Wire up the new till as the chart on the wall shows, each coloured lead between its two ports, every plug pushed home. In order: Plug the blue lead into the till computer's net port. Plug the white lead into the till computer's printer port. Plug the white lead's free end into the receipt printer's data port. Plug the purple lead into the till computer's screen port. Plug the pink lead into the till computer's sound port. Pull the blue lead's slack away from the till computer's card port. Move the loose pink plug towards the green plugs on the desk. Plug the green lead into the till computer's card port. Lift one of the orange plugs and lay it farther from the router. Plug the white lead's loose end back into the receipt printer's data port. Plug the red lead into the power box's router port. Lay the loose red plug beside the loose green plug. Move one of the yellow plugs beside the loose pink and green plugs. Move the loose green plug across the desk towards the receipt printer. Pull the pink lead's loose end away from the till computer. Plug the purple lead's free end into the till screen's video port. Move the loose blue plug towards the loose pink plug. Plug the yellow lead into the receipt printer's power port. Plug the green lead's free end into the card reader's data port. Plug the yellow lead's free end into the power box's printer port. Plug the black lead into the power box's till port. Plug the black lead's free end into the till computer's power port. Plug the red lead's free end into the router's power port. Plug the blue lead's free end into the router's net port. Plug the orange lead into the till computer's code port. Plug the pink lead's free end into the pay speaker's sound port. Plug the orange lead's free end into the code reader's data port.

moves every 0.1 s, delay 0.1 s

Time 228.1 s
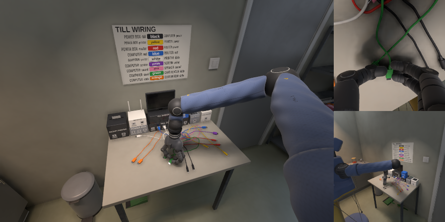C533 R506674384494599491584500445007t500484658i515511660m485516661e609548375 E483532

R507482507500511499500t500507497i500494497m500493497
R514478515500522500500
R520478523500532500500t500508496m500492496
R525480530500540499500i500493496e529497485
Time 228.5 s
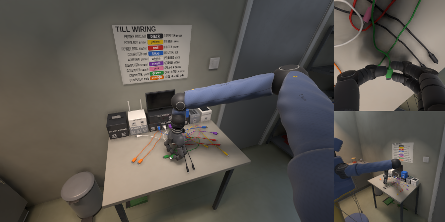C533 R512666390492599493563500423007t500484659i515511660m485516661e617546370 E483532

R525483534500545499500t500509495m500491496e526499486
R522488537500547499500i500492496e520502489
R520493538500547499500t500510494m500490495e515505492
R517496539501546499500i500491495e507506496
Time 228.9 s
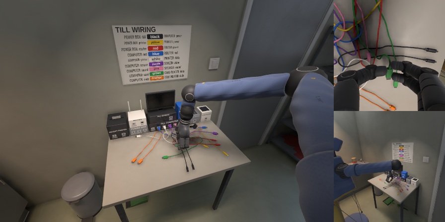C533 R521661406490599498501498400007t500484659i515511661m485516661e625546366 E483532

R515498539501547499500t500511494e505507498
R514499541500547500500e499507501
R514499544498547501500t500512493i500490494m500489494
R513501547496544503500
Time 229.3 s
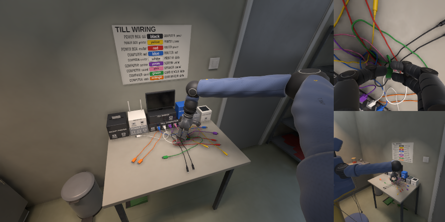C533 R528661424490599504437496422007t500484659i515511661m485516661e625548366 E483532

R511503548495541505500
R507506546496534506500t500513492i500489494m500487494
R503509541498526506500e491512506
R499511533500515504500t500514491i500488493m500487493e489511507
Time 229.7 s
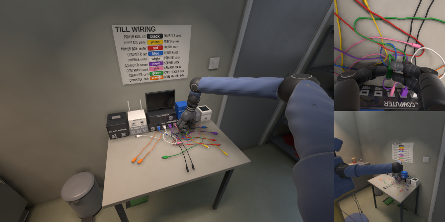C533 R532664444483599503408485464007t500484659i515511661m485516661e622554368 E483532

R496510524501506502500e488509508
R495509513t500515491m500486493
R496503508t500514491m500487493
R498502502501500500500t500513493i500490494m500488494
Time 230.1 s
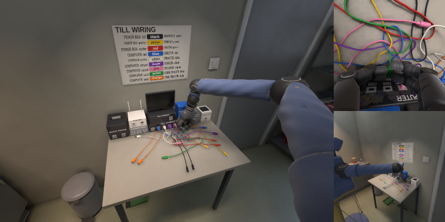C533 R531669451482598504406484469007t500484659i515511661m485516661e618557370 E483532

Rt500511494i500491495m500489495
R499498498501500500500
hold
hold
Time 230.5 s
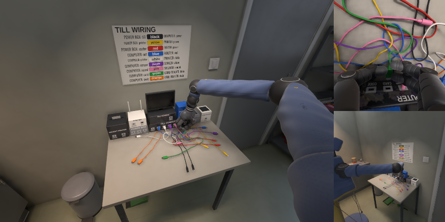C533 R531669452482598504406484469007t500484659i515511661m485516661e618557370 E483532

hold
R499498501
R498497504500500501500
R497497507500499502500
R496496509499499503500
